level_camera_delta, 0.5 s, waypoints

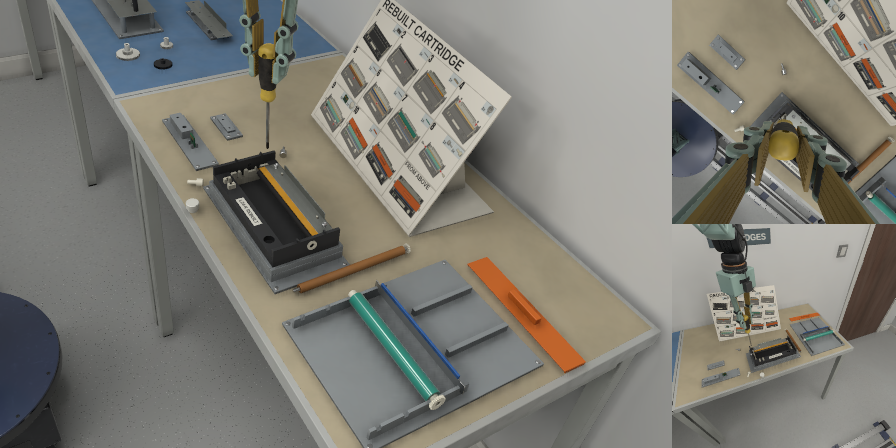R -66 565 1033, 0 100 0, 91 0 -41, 30. Base. Camera 818, 6 66 75, 100 -8 0

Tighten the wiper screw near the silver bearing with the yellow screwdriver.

R505501495500408499491 B500500500
